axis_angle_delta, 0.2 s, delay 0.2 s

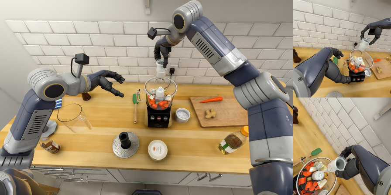R 640 -49 361, 3 -3 -100, 92 40 1, 49, tips 15 14 125, 24 76 125, 6 78 126, -10 43 56, -22 42 51. L 483 124 331, 13 -73 -67, -98 -17 0, 75, tips 15 -2 125, 24 -92 125, 6 -92 126, -10 -40 66, -21 -39 60. Base. Head 2 46. Camera 115 4 656, 69 2 -72, 4 -100 0

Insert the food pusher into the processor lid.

right position: 0.0 0.0 -1.0; gripper: 3.4; thumb: 0.0 1.5 -0.2; index: 0.0 -0.6 -0.1; middle: 0.0 -0.8 -0.2; ring: 0.0 0.0 0.0; little: 0.1 -0.1 0.1
left position: 0.0 0.0 0.0; rotation: 1.00 -0.07 0.02 0.1; gripper: 7.5; thumb: 0.0 0.0 0.0; index: 0.0 0.0 0.0; middle: 0.0 0.1 0.0; ring: 0.0 0.0 0.0; little: 0.0 0.0 0.0
base: 0.0 0.0 0.0
head: 0.1 0.0
